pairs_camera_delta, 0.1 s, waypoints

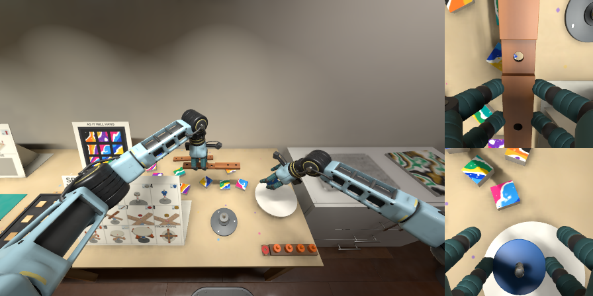R 212 133 648, -35 39 85, 70 -49 52, 72, tips 19 -44 131, 19 44 131, -19 34 135, -19 -33 135. L -94 73 646, -1 73 68, -1 68 -73, 23, tips 19 19 130, 19 -20 131, -19 -20 130, -19 19 130. Base. Head 0 43. Camera 697, 0 -73 -68

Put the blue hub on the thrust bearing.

R: position x=-1 y=+0 z=-1 rotation rx=+0.0 ry=+0.6 rz=+0.5 grip=-1 thumb thumb_x=+0 thumb_y=+0 thumb_z=+0 middle middle_x=+0 middle_y=-10 middle_z=-1 ring ring_x=+0 ring_y=+9 ring_z=-1 | L: position x=-1 y=+0 z=+0 rotation rx=+0.0 ry=+0.1 rz=-0.1 grip=-15 thumb thumb_x=+0 thumb_y=-23 thumb_z=-11 index index_x=+0 index_y=+37 index_z=-21 middle middle_x=+0 middle_y=+37 middle_z=-21 ring ring_x=+0 ring_y=-35 ring_z=-19 | base forward=-7 left=-24 turn_left=+0.0 | head pan=-0.6 tilt=+0.1
